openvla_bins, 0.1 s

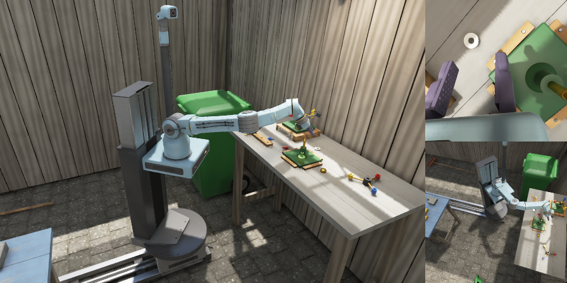R 552 -45 1553, 64 74 21, -21 44 -87, 46. Base. Camera 832, 0 -88 -48

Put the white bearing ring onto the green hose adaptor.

137 140 138 131 120 130 162 128 128 128
